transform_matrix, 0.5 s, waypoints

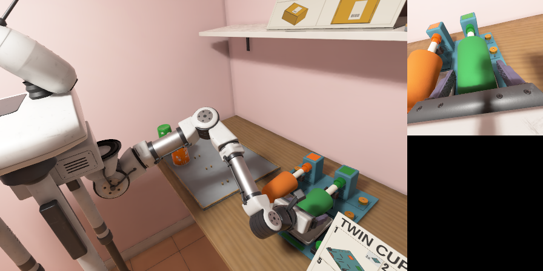R 756 -349 896, 90 9 -42, 10 -100 0, 90. Base. Camera 271 -697 1508, 37 80 -48, 86 -48 -15
matrix: 0.423 0.099 0.901 0.756 0.041 -0.995 0.090 -0.349 0.905 -0.001 -0.425 0.896; gripper: 0.090
base: 0.000 0.000 0.000

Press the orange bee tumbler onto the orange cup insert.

matrix: 0.423 0.101 0.900 0.717 0.050 -0.995 0.088 -0.343 0.905 0.008 -0.426 0.954
base: 0.000 0.001 0.000
